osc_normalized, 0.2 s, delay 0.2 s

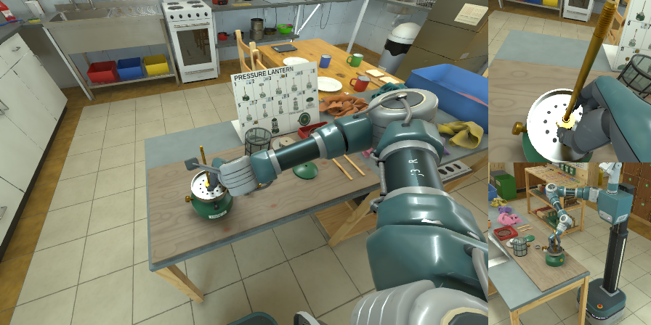R 506 -54 121, 14 40 -91, 95 -32 0, 12, tips 15 28 124, 15 65 125, 6 45 63, -10 42 57, -22 42 51. Base. Head -20 48. Camera 126 -32 624, 63 -23 -74, -34 -94 0

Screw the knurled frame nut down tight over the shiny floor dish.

[-0.010, 0.006, 0.000, 0.009, 0.001, -0.632, 1.00, 0.000, 0.000, 0.000, 0.000, 0.000, 0.000, 0.000, 0.000, 0.000, 0.000, 0.000, 0.000, 0.000, 0.000, 0.000, 0.000, 0.000, 0.000, 0.000, 0.000]
